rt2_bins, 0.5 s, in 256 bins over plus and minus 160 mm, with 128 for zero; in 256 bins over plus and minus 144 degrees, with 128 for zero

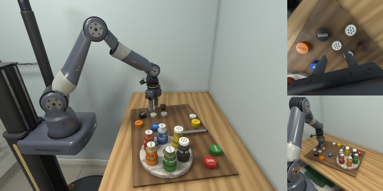R 503 208 86, 1 0 -100, 38 93 0, 54. Base. Camera 550 -625 556, -11 90 -43, 99 9 -6

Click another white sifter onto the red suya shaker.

0 124 139 108 128 128 128 129 128 128 128
